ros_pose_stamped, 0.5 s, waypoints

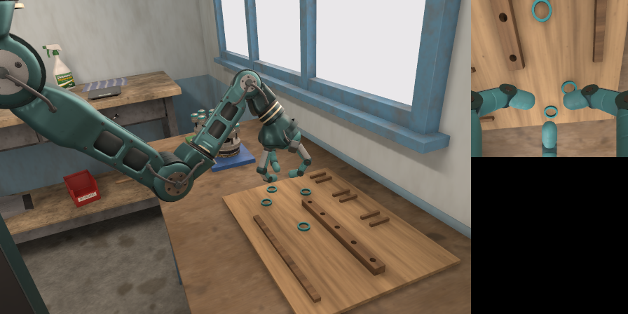R 552 96 88, 0 0 -100, -84 53 0, 37, tips 0 -27 136, 23 13 137, -23 13 137. Base. Camera 286 -580 498, 20 88 -43, 96 -27 -10
pose: {position: {x: 0.5519, y: 0.0964, z: 0.0884}, orientation: {x: -0.482, y: 0.876, z: 0.001, w: 0.001}}
gripper: {position: 0.0369}
thumb: {thumb_x: 0.0000, thumb_y: -0.0272, thumb_z: 0.1361}
index: {index_x: 0.0227, index_y: 0.0131, index_z: 0.1366}
middle: {middle_x: -0.0232, middle_y: 0.0134, middle_z: 0.1367}
base: {forward: 0.0000, left: 0.0000, turn_left: 0.000}

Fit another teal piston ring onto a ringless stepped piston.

pose: {position: {x: 0.5584, y: -0.0143, z: 0.0426}, orientation: {x: -0.291, y: 0.957, z: -0.001, w: -0.001}}
gripper: {position: 0.0371}
thumb: {thumb_x: 0.0000, thumb_y: -0.0271, thumb_z: 0.1362}
index: {index_x: 0.0229, index_y: 0.0135, index_z: 0.1368}
middle: {middle_x: -0.0233, middle_y: 0.0133, middle_z: 0.1368}
base: {forward: -0.0001, left: 0.0000, turn_left: 0.000}
